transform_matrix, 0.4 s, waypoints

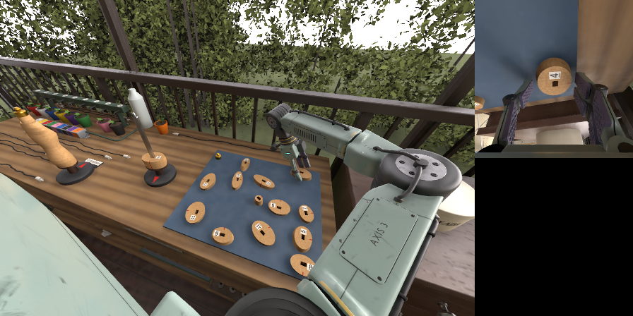R 761 72 32, 8 -50 -86, 100 2 8, 67. Base. Camera 228 44 506, 64 40 -66, 53 -85 0
matrix: 0.023 0.996 0.082 0.761 0.868 0.021 -0.497 0.072 -0.496 0.083 -0.864 0.032; gripper: 0.067
base: 0.000 0.000 0.000

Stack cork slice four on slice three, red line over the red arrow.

matrix: 0.026 0.996 0.087 0.761 0.869 0.020 -0.494 0.072 -0.493 0.089 -0.865 0.032; gripper: 0.050
